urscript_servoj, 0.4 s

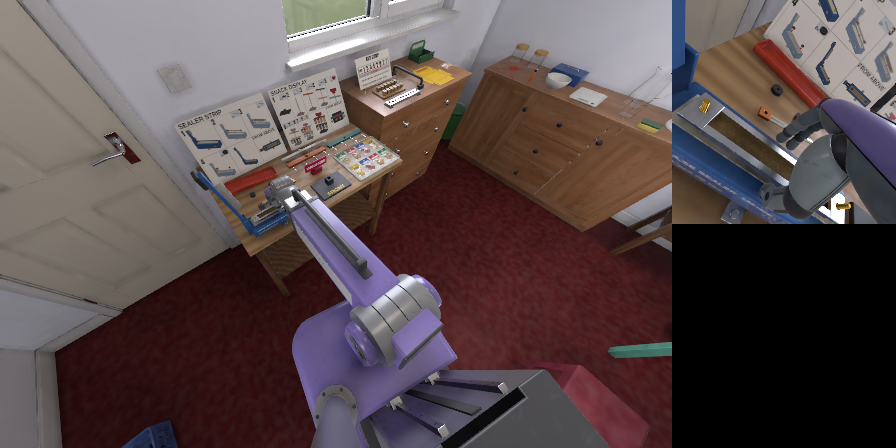R joints -9 80 36 3 -43 -4, 658 122 75, 0 0 -100, 98 22 0, 50, tips 15 15 122, 24 80 123, 7 80 123, -9 31 78, -18 32 70. Torso joints 664. Base. Camera 20 141 831, 49 -23 -84, -43 -90 0
servoj([-0.1634, 1.3991, 0.036, 0.0464, -0.7560, -0.0780])
rq_move(119)
set_thumb([0.015, 0.015, 0.122])
set_index([0.024, 0.080, 0.123])
set_middle([0.007, 0.080, 0.123])
set_ring([-0.009, 0.031, 0.078])
set_little([-0.018, 0.032, 0.070])
set_torso([0.664])
set_base([0.000, 0.000, 0.0000])

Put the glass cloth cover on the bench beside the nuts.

servoj([-0.1636, 1.3921, 0.037, 0.0461, -0.7480, -0.0778])
rq_move(142)
set_thumb([0.015, 0.021, 0.122])
set_index([0.024, 0.074, 0.123])
set_middle([0.007, 0.075, 0.123])
set_ring([-0.009, 0.031, 0.077])
set_little([-0.018, 0.033, 0.071])
